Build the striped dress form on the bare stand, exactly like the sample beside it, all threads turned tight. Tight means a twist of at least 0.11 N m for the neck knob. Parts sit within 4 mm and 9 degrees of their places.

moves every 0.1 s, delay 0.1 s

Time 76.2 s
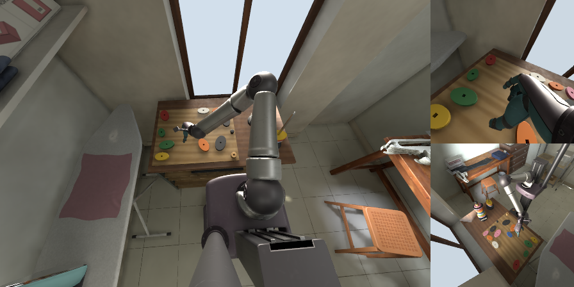C562 R442698367459591491480501598054t515500624i514595625m506543574r490541566l479539560e534590350

R437528492501499500500e441536502
R439530492e445540499
R443532493e448539495
R456532494
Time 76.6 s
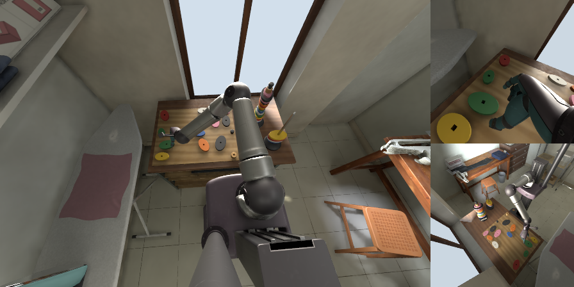C562 R424707365459591491479500598054t515500624i514595625m506543574r490541566l479539560e519599351

R470529496
R485519497
R494509499500500501500
R499503499
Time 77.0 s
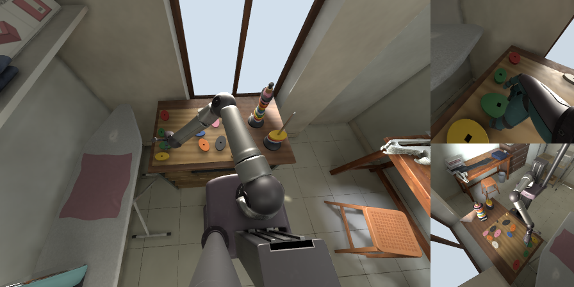C562 R414716364459591491479500598054t515500624i514595625m506543574r490541566l479539560e507610349

R501500499
hold
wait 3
R502498499
R503498499
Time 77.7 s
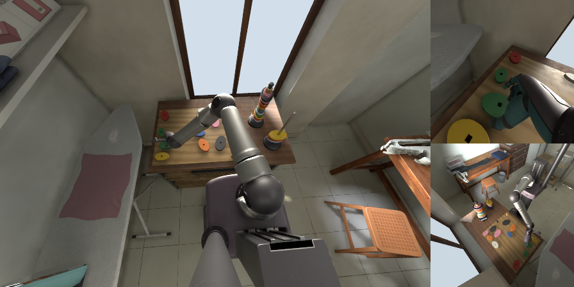C562 R414717364459591491479500598054t515500624i514595625m506543574r490541566l479539560e507610349

hold
hold
hold
R502508499t500504500i501497500
R502517499t500505500i501495500
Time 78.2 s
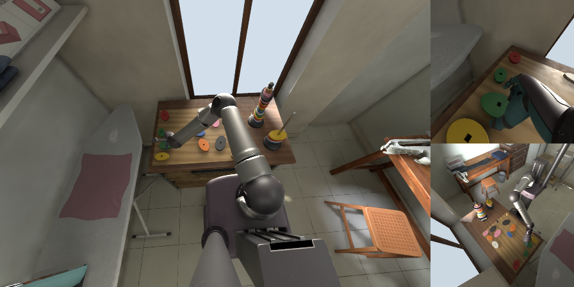C562 R414716364459591491479500598054t515500624i514595625m506543574r490541566l479539560e508610349

R502520499t500505500
R501515499t500505500i500495500
R501507500t500505500i500495500
Rt500505500i500495500
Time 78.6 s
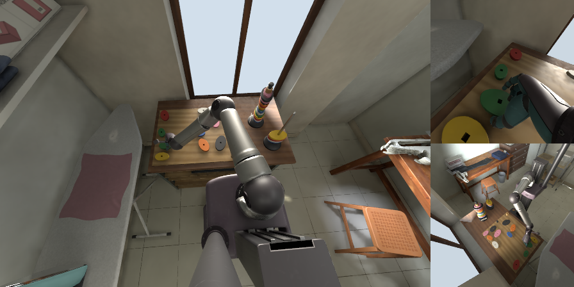C562 R414722364459591491479500598045t515506624i515588625m506543574r490541566l479539560e507615349

Rt500504500i500495500
Rt500503500i500497500r500500499
Rt500509500i500490500m500500498r500500497l500501498
Rt500516499i501484499m500500497l500500497
Rt500518499i501483499m500500497r500500497l501500497
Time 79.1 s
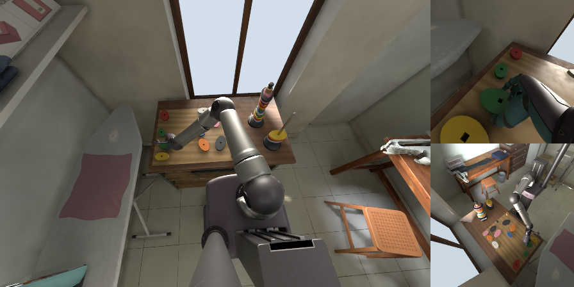C562 R414723364459591491479500598041t515508624i515585625m506544573r490541565l479539559e507615349

Rt500519498i501482498m500500497r500500497l501500497
Rt501519498m500500497
R502497499m500500497r499500497l500500498
R505487499m500500497r499500497l500500498
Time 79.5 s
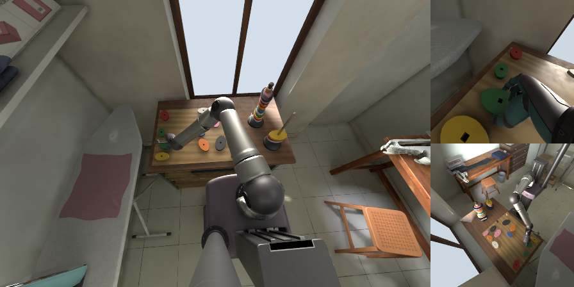C562 R414723364459591491479500598040t515509624i515584625m506544569r491540561l479539555e507615349

R511473499
R523459500500501500500m500500497r500501497l500501498e525465506
R535451500
R546449501500502500500t500518498m500500497l500501498
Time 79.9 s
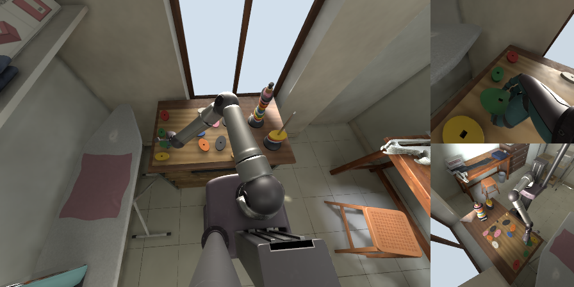C562 R420712364459591491480500598040t515509624i514584625m506544565r490541558l479540553e514605350

R551450500
R555453500500502500500m500501498r500501499l500501499
R557456500e553455493
R559459501
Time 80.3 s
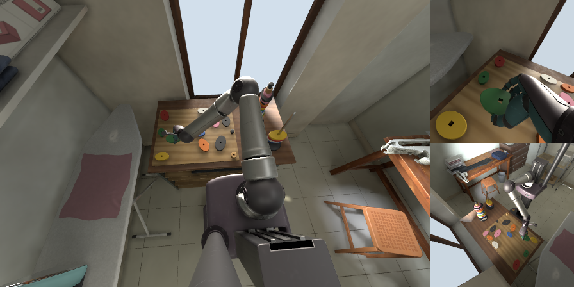C562 R437696365458591492482500598040t515509624i514584625m506544563r490542557l478541551e529589350

R561462501500501500500r500501499
R562463501
R563465500500502500500
R563466500e553459468
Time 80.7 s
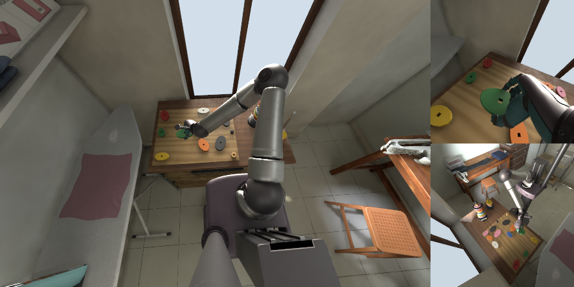C562 R457684365458591493483500599040t515509624i514584625m506545563r490543556l478541551e547575343

R564467500e552461463
R564468501500501500500e551462458
R565469501e548463453
R565470501499501500500e544465448
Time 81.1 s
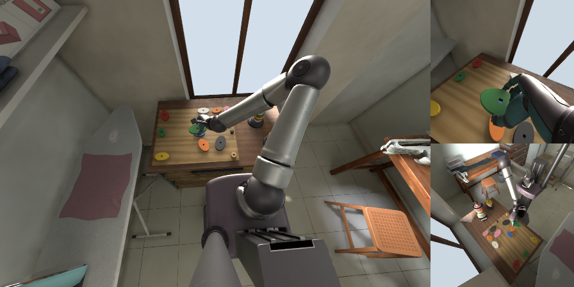C562 R478673366458591494485499599040t515509624i514584625m506545563r490543556l478541551e564562330

R565470501e540467444
R565470501500501500500e536470441
R565470500500501500500e532474439
R566471500
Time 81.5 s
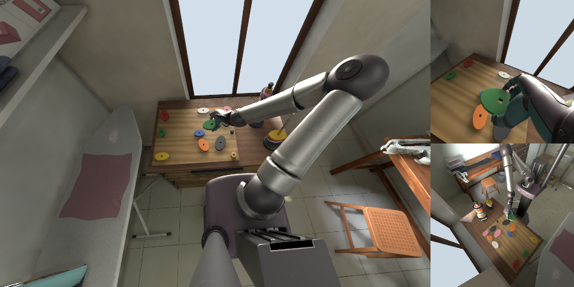C562 R499663367458591494486500599040t515509624i514584625m506545563r490543556l478541551e577552311

R566472500500501500500
R566472501500501500500
R566472501
R566473501500501500500
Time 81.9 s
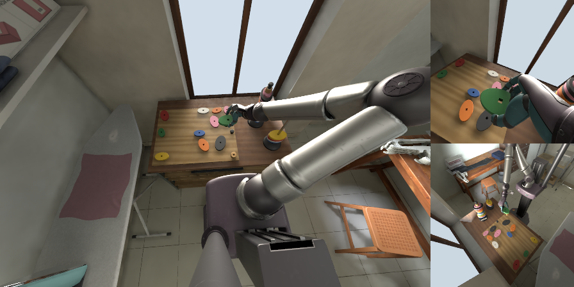C562 R518655367458591495487500599040t515509624i514584625m506545563r490543556l478541551e583547296

R566473501500501500500
R566474501
R566474501500501500500
R566475501500502500500
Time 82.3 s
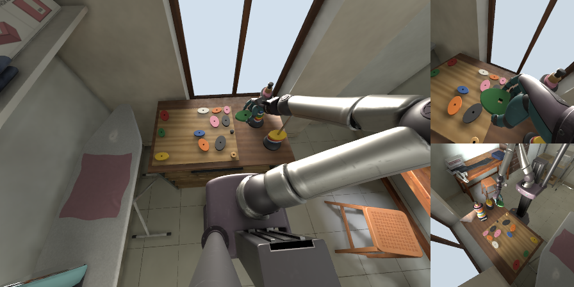C562 R543645368458591495488500599040t515509624i514584625m506545563r490543556l478541551e587544277

R567476501
R567477501500502500500
R568480501
R569485501500502500500
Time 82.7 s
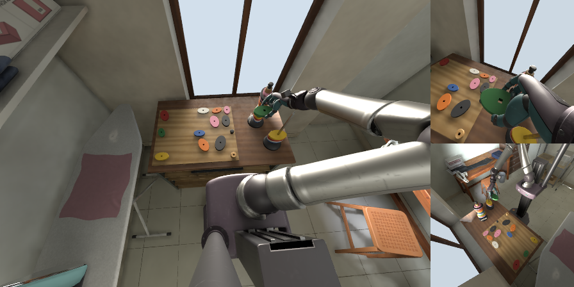C562 R562638369458591496490500599040t515509624i514584625m506545563r490543556l478541551e588544271

R570490501500502500500
R570496501500503500500
R567501500
R557506500
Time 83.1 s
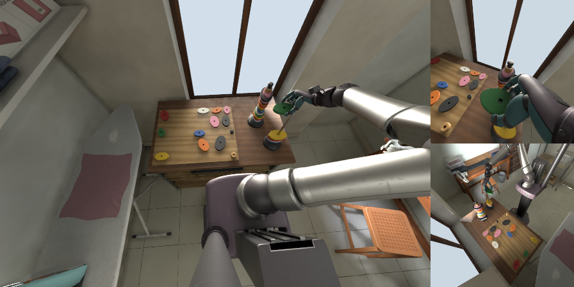C562 R586635370458591497492500600040t515509624i514584625m506545563r490543556l478541551e592548268

R544508500
R526506500
R512503500
R503500499500501499500
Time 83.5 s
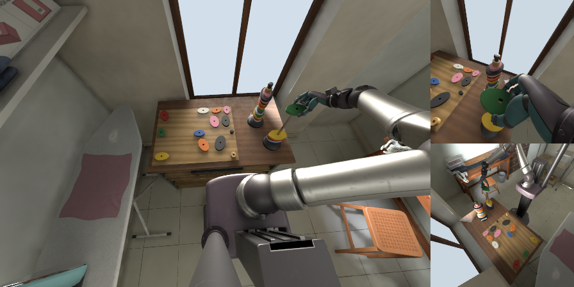C562 R600638370457590497493500600040t515509624i514584625m506545563r490543556l478541551e598554270

hold
hold
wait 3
R497499500
hold
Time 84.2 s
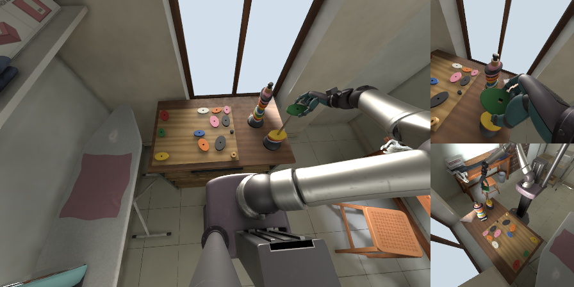C562 R600638370458591498494500600040t515509624i514584625m506545563r490543556l478541551e598554270

hold
R498500499
hold
hold
R499499499
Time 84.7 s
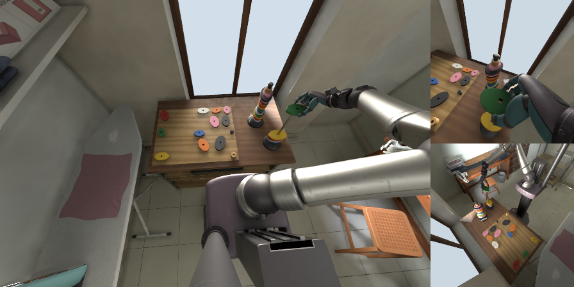C562 R600638370458591498494500600040t515509624i514584625m506545563r490543556l478541551e598554270

R499502499500499500500
R498507499
R498513499
R498518499500499500500
R499524500
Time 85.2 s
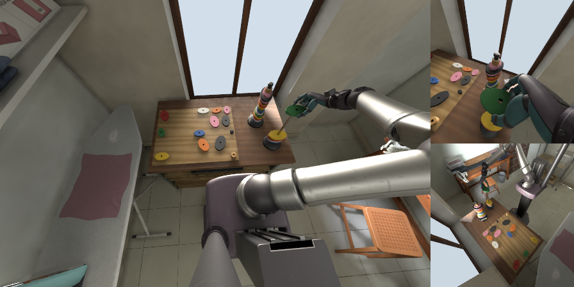C562 R600640370458591497493500600040t515509624i514584625m506545563r490543556l478541551e599555270

R499531500
R499542499
R499553499500500500500
R499561499
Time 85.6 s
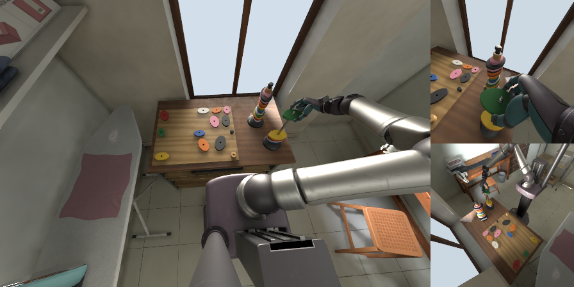C562 R600650370458591497492500600040t515509624i514584625m506545563r490543556l478541551e603560272

R499566499
R499567499
R499567499
R499562499
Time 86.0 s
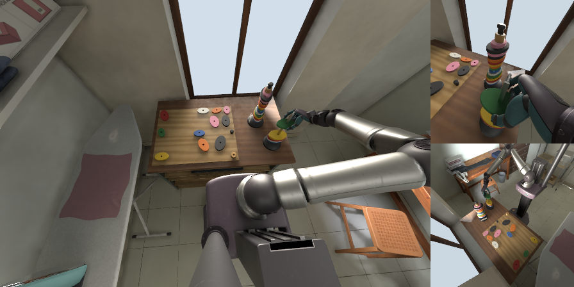C562 R599674370457590497492500600040t515509624i514584625m506545563r490543556l478541551e613577277

R499553499t499519498i502482498
R499542499
R499530499
R499520499
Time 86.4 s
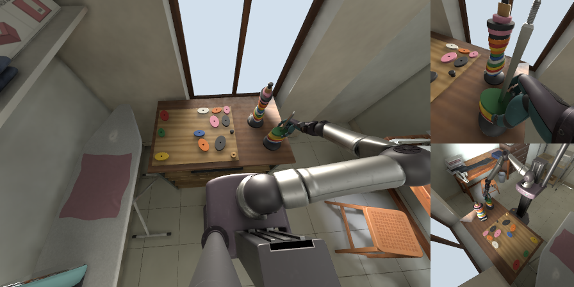C562 R599691370457590497492500600040t514509624i515584625m506545563r490543556l478541551e617589279

hold
Rt502518498
hold
hold
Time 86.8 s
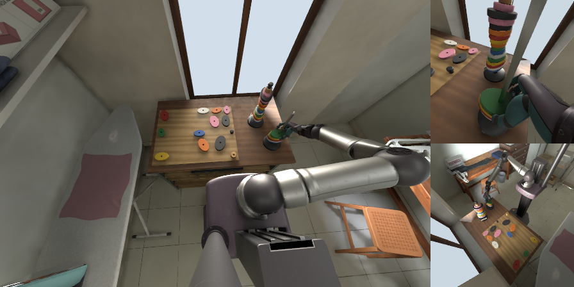C562 R599695370458590497492500600040t514509624i515584625m506545563r490543556l478541551e617591280

R499500499t501509500i501491500
R500498499t499500500i500500501
R502486499t499498500i500502500
R505470500t499496500i500504500
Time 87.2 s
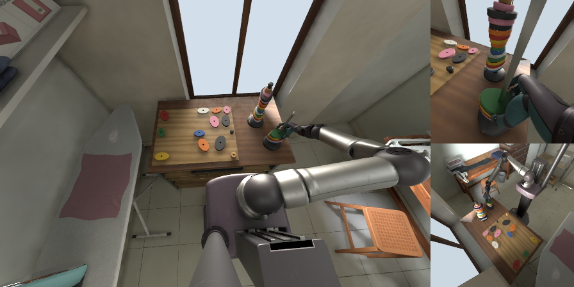C562 R600694370458591497492500600043t514508624i515586626m506545563r490543556l478541551e617590279

R508450500t500494500i500505499m500499503r500499502l500499501
R508438500500501500500t501495500i500505500m500499506r500497503l501497503
R508430499i500502500m500500507r500498506l501498505
R506428499t501499500m500500506r500499504
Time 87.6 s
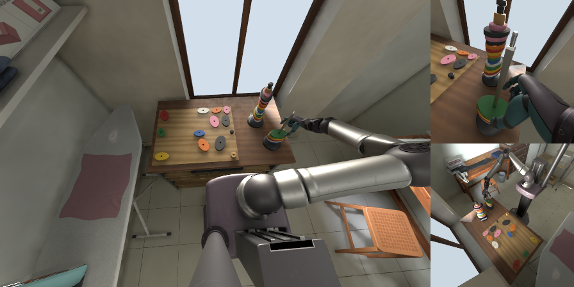C562 R603677370458591497493500600050t514502624i515592625m506544568r490540559l479539554e613577277

R503427501500501500500m500500506r500500503
R497429503r500500502l500500502
R484436507500501500500r500500502
R470445512500501501500r500500502l500500502
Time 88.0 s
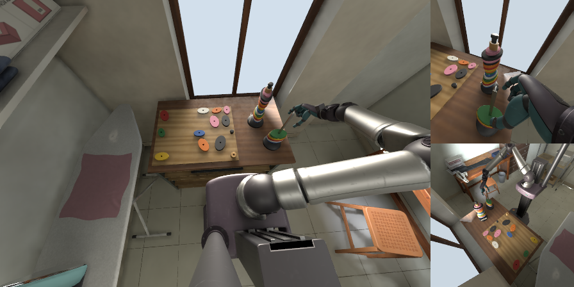C562 R603653371458591498494500600050t515502624i515591625m506544574r490540563l479539557e604562274

R454462517r500500502
R442478521500501500500r500500502l500500502
R435495523
R432505524
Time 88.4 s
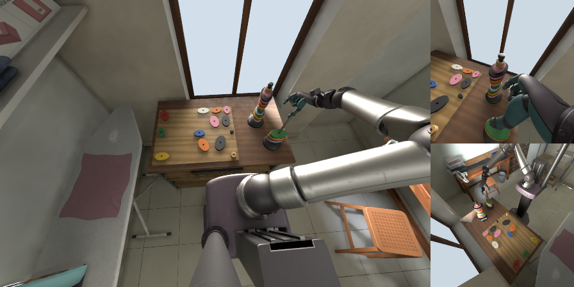C562 R586644378458591498495500600050t515502624i515591625m506544574r490540565l478539559e597553277

R433513525
R435518526
R436521528
R437524529
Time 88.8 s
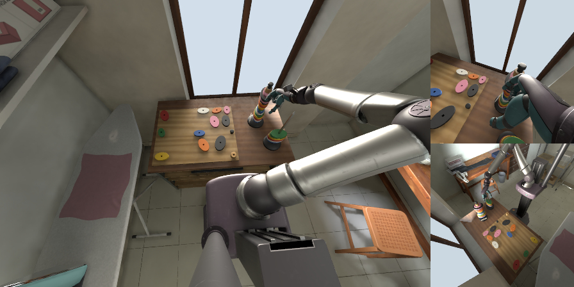C562 R567648385458591498495500600050t515502624i515591625m506544574r490540566l478539560e594552285

R440526530
R441528531
R443530532
R444531533
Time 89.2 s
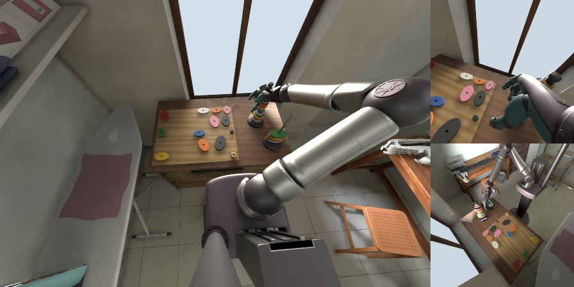C562 R547657396458591498495500600050t515502624i515591625m506544574r490540566l478539560e590555301

R446533533
R446534533
R447535533
R447536533
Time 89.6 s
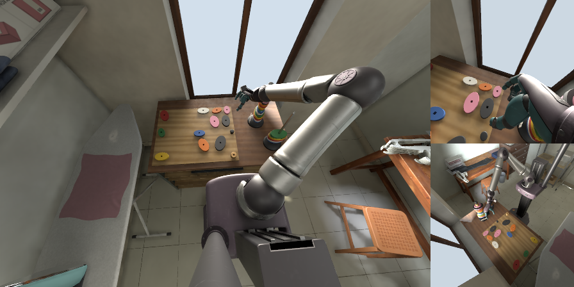C562 R529668407458591498495500600050t515502624i515591625m506544574r490540566l478539560e582562318

R447536532
R447537531
R447537531
R448538531
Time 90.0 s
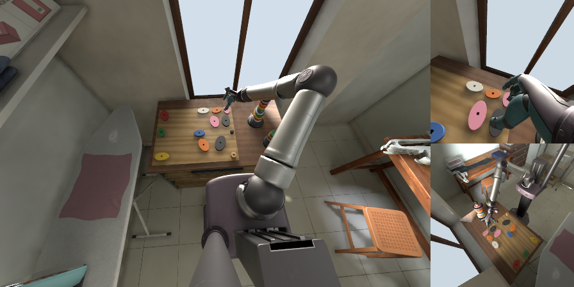C562 R510682419458591498495501600050t515502624i515591625m506544574r490540566l478539560e566575338

R448539530
R448539529
R448540529
R450541528
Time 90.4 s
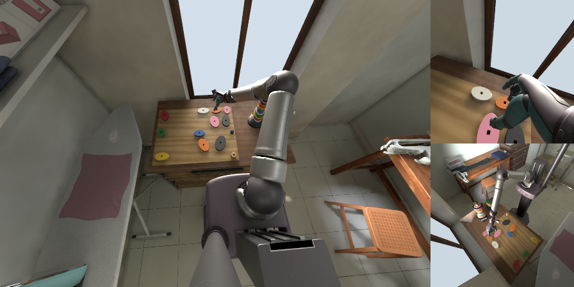C562 R495694428458591497495501600050t515502624i515591625m506544574r490540566l478539560e553584346

R452544527
R457546524
R467543518
R478536512
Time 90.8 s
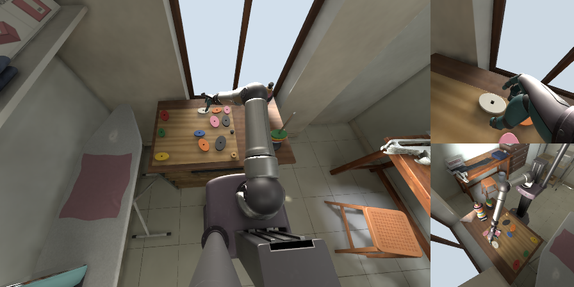C563 R478711438458591497495501600050t515502624i515591625m506544574r490540566l478539560e532605352

R490523506
hold
hold
hold
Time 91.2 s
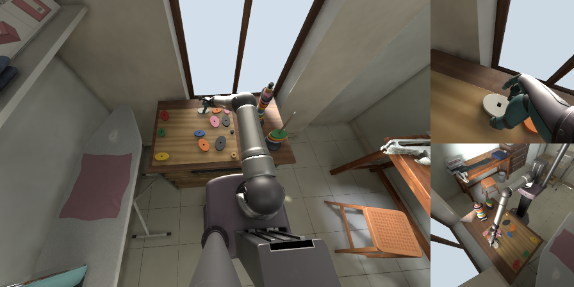C563 R475717440458591498495500600050t515502624i515591625m506544574r490540566l478539560e528612353

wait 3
R502499499
hold
hold
R502499499
hold
hold
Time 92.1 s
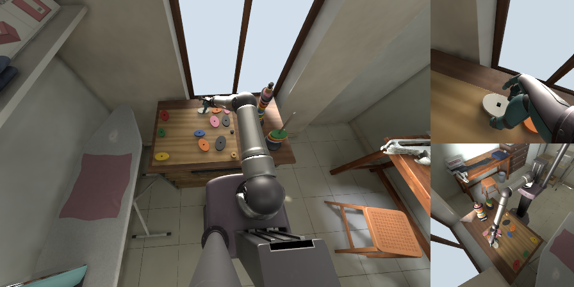C562 R475717440458591498496500600050t515502624i515591625m506544574r490540566l478539560e529613353

hold
R501508498t501505500i500495500
R501516498
R501519498t500505500i500495500
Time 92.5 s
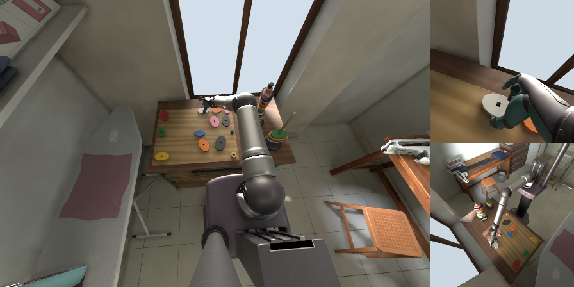C562 R475718440458591498496500600047t515504624i515588625m506544574r490540566l478539560e529613353

R501514498t500505500i500495500
R501507499t500505500i500495500
Rt500504500i500495500
Rt500504500i500495500
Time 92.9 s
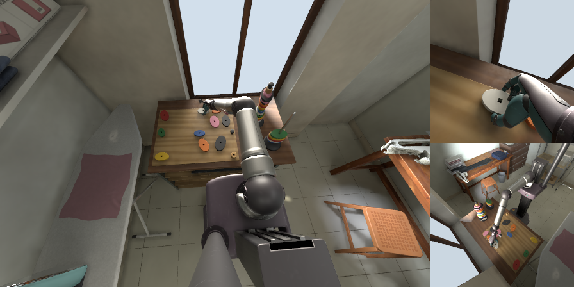C562 R475723440458591498496500600038t516510624i515582625m506544574r490540566l478539560e529619353

Ri500499500
Rt499506500i500495500
Rt500512499i501488499m500500497r500500498l501501498
Rt500518498i501482497r500500497
Rm500500497l501501497
Rt500519498i501482497m500500497r500500497
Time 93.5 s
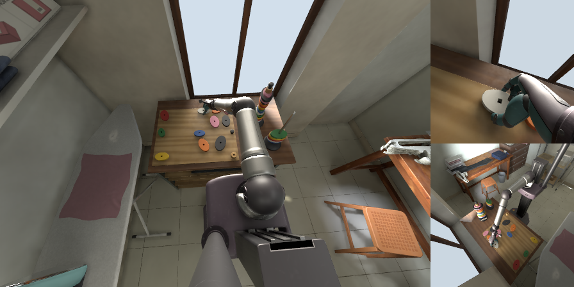C562 R475723440458591498496500600035t516511624i515579625m506544571r490540563l479540557e529619353

Rm500500497r500500497l500500498
Rm500500497l500500498
R501498498m500500497r500500497l500500498
R504487497
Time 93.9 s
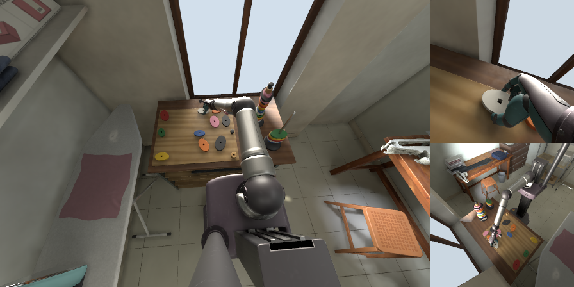C562 R475723440458591498496500600035t515511624i515579625m506544568r491540560l479540555e528619353

R508473495m500500497r500501497l500501498
R518457490
R528449484
R537447479500499500500m500501498r499501499l500501498
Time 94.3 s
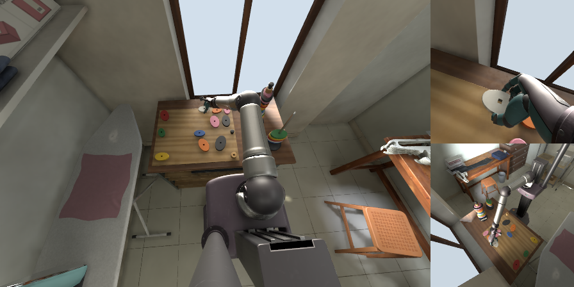C563 R479714438458591498496500600035t515512624i514579625m506544565r491541557l479541553e532611353

R542448476
R545451474
R547453473r500501499
R548455472
